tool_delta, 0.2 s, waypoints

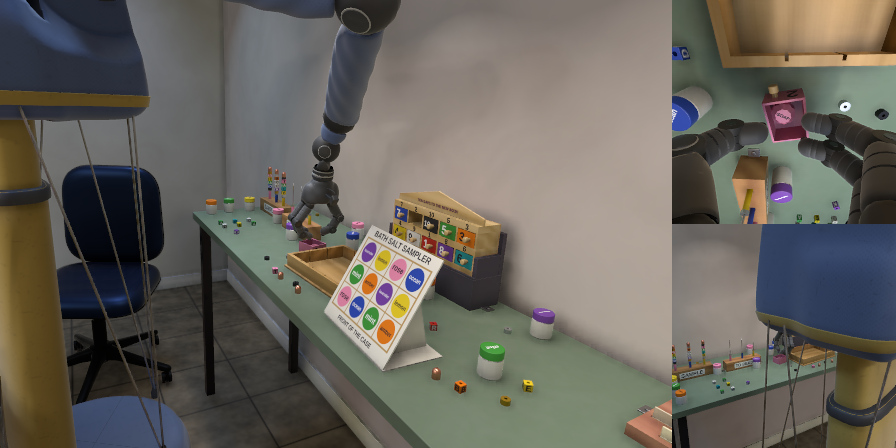R -45 385 1310, -9 98 17, -88 0 -48, 33, tips 0 -28 159, 15 27 160, -15 27 160. Base. Camera 442, 1 26 97, 100 -4 0

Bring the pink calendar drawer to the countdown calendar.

R502501500496496479500t500500500i500500500m500499499 B500500500
